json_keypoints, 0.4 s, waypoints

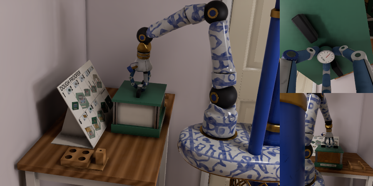R 412 -180 194, 4 -11 -99, 42 -90 11, 31, tips 0 -25 145, 19 12 145, -20 12 146. Base. Camera 317 1367 767, 6 -93 -36, -100 -8 4
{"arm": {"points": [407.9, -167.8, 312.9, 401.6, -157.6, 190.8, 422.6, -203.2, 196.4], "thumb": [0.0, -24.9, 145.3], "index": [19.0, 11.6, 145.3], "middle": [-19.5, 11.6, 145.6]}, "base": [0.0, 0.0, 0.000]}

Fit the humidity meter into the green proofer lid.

{"arm": {"points": [408.1, -168.0, 313.1, 401.1, -156.6, 191.0, 423.0, -204.2, 196.7], "thumb": [0.0, -26.5, 145.6], "index": [20.7, 11.9, 145.5], "middle": [-20.8, 11.8, 146.0]}, "base": [0.1, 0.1, 0.000]}
